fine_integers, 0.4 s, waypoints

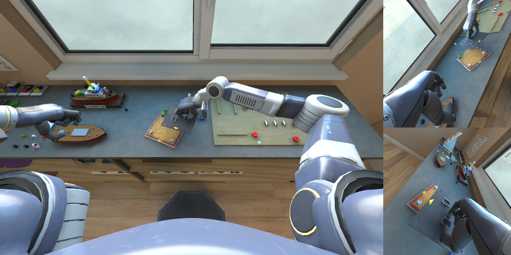R 494 25 99, -1 2 -100, 28 96 2, 7, tips 18 32 107, 18 64 108, 6 45 63, -10 42 56, -22 42 51. L 344 420 232, 0 -1 -100, -88 48 0, 21, tips 17 -22 107, 17 -72 108, 6 -43 74, -10 -40 66, -21 -39 60. Base. Head 0 57. Camera 103 1 630, 54 0 -84, 0 -100 0
49367,2451,9942,-4419,-30928,-279,721,1835,3202,10705,1801,6382,10845,615,4464,6303,-1002,4197,5602,-2204,4170,5083,34430,42017,23181,15954,-27017,70,2051,1700,-2220,10662,1673,-7197,10753,608,-4344,7422,-975,-4024,6626,-2139,-3908,5972,0,0,0,-2,10004

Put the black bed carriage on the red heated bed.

48845,10291,8116,-5930,-30812,-315,0,2155,6102,8508,2494,3283,8349,617,4473,6305,-1050,4147,5667,-2173,4169,5070,34412,42039,23191,15949,-27012,102,2064,1733,-2248,10671,1673,-7210,10758,610,-4317,7475,-979,-4054,6673,-2107,-3835,5893,1,-4,-1,2,10002
